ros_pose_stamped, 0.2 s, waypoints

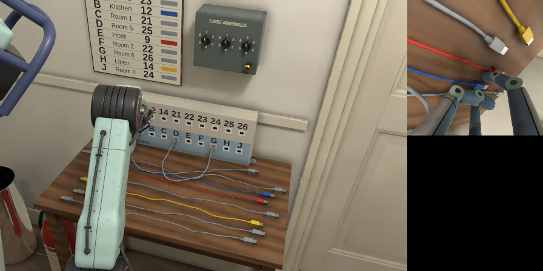R 499 235 11, 0 45 -89, 1 89 45, 33, tips 0 25 111, 22 12 146, -21 12 146. Base. Camera -409 -289 843, 80 17 -57, 24 -97 6
pose: {position: {x: 0.4986, y: 0.2346, z: 0.0107}, orientation: {x: -0.006, y: -0.973, z: -0.232, w: 0.002}}
gripper: {position: 0.0335}
thumb: {thumb_x: 0.0000, thumb_y: 0.0254, thumb_z: 0.1110}
index: {index_x: 0.0217, index_y: 0.0118, index_z: 0.1462}
middle: {middle_x: -0.0210, middle_y: 0.0120, middle_z: 0.1463}
base: {forward: 0.0000, left: 0.0000, turn_left: 0.000}

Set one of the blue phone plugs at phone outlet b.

pose: {position: {x: 0.5011, y: 0.2345, z: 0.0107}, orientation: {x: -0.006, y: -0.973, z: -0.232, w: 0.001}}
gripper: {position: 0.0267}
thumb: {thumb_x: 0.0000, thumb_y: 0.0255, thumb_z: 0.1109}
index: {index_x: 0.0147, index_y: 0.0088, index_z: 0.1472}
middle: {middle_x: -0.0145, middle_y: 0.0081, middle_z: 0.1472}
base: {forward: -0.0007, left: 0.0000, turn_left: 0.000}
